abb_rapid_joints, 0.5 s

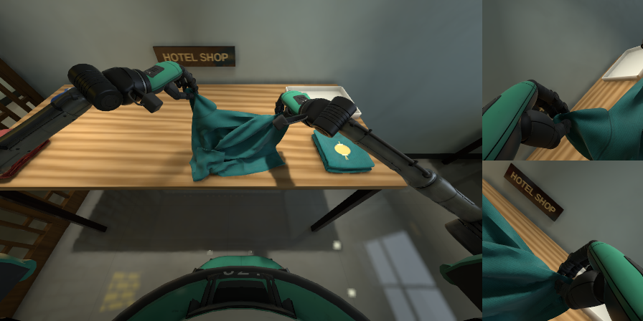R joints 40 49 -43 122 19 -58 46, 549 -128 985, 42 10 -90, 88 22 43, 0, tips 16 46 121, 20 61 126, 4 60 126, -13 55 122, -28 56 110. L joints 44 62 -38 121 50 -38 24, 552 147 1063, 47 -27 -84, -72 43 -54, 0, tips 17 -45 121, 22 -59 125, 5 -56 124, -13 -53 122, -27 -55 109. Torso joints 278. Base. Head 0 48. Camera 117 0 1324, 60 0 -80, 0 -100 0
T_ROB_R: MoveAbsJ [39.5,49.0,-42.9,121.6,19.1,-58.1,46.4], vmax, fine, tool0;
T_ROB_R: g_MoveTo 0.0;
T_ROB_R: Set_thumb [15.9,45.5,121.3];
T_ROB_R: Set_index [20.0,60.8,125.6];
T_ROB_R: Set_middle [4.3,60.0,125.5];
T_ROB_R: Set_ring [-12.8,54.5,122.1];
T_ROB_R: Set_little [-27.7,56.0,109.6];
T_ROB_L: MoveAbsJ [44.3,61.6,-37.5,120.7,49.5,-38.4,24.3], vmax, fine, tool0;
T_ROB_L: g_MoveTo 0.0;
T_ROB_L: Set_thumb [16.9,-45.1,121.4];
T_ROB_L: Set_index [22.4,-59.4,125.4];
T_ROB_L: Set_middle [4.6,-56.5,124.2];
T_ROB_L: Set_ring [-12.8,-52.9,122.0];
T_ROB_L: Set_little [-27.2,-55.4,109.0];
Set_torso [277.9];
Set_base [0.0,0.0,0.0];
Set_head [0.0,48.1];

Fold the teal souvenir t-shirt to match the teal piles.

T_ROB_R: MoveAbsJ [36.7,53.1,-35.7,133.2,11.2,-59.2,53.2], vmax, fine, tool0;
T_ROB_R: Set_thumb [18.6,65.2,111.1];
T_ROB_R: Set_index [19.9,43.1,118.8];
T_ROB_R: Set_middle [4.4,50.5,121.4];
T_ROB_R: Set_ring [-12.8,53.5,121.1];
T_ROB_R: Set_little [-27.7,55.0,109.6];
T_ROB_L: MoveAbsJ [42.3,66.2,-27.1,129.2,45.4,-35.4,34.5], vmax, fine, tool0;
T_ROB_L: Set_thumb [19.0,-65.9,110.4];
T_ROB_L: Set_index [20.1,-42.7,118.6];
T_ROB_L: Set_middle [4.9,-50.7,121.1];
T_ROB_L: Set_ring [-12.8,-52.8,122.0];
T_ROB_L: Set_little [-27.0,-55.4,109.0];
Set_base [-0.1,0.0,0.0];
